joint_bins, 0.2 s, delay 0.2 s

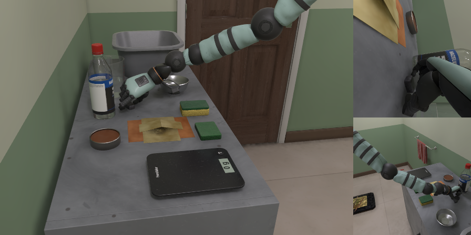R joints 50 33 38 -28 -17 -59, 529 -441 9, 29 -56 -78, 94 33 11, 29, tips 16 16 111, 24 76 111, 5 44 73, -11 40 65, -27 38 59. Torso joints 414. Base. Camera 880 545 480, -44 -78 -45, -87 49 1

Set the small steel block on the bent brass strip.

128 128 128 128 128 128 79 128 124 127 128 132 128 128 128 129 128 128 129 128 128 130 128 128 128 128
